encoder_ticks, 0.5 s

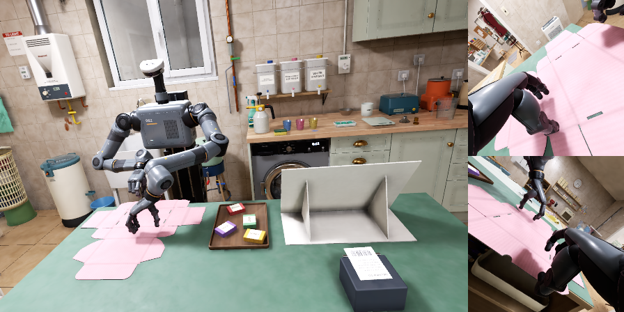R joints 9 45 -67 137 -32 -82 78, 410 -69 39, 36 0 -93, 93 3 36, 30, tips 17 15 111, 27 77 111, 6 44 75, -13 40 67. L joints 58 36 -50 74 90 -68 -46, 648 65 40, 1 2 -100, -13 99 2, 62, tips 17 -8 124, 27 -86 125, 6 -86 124, -16 -86 121. Torso joints 660. Base. Camera 1473 547 614, -93 -12 -35, -9 99 -10
2151,2566,1283,3603,1679,1119,2933,30,17,15,111,27,77,111,6,44,75,-13,40,67,2711,2462,1482,2891,3074,1280,1527,62,17,-8,124,27,-86,125,6,-86,124,-16,-86,121,660,0,0,2048

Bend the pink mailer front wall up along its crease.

2141,2536,1251,3574,1622,1104,2957,24,17,17,107,26,75,109,6,44,74,-13,41,67,2752,2412,1472,2805,3091,1240,1463,65,17,-6,124,27,-87,125,6,-88,124,-16,-87,121,660,0,0,2048
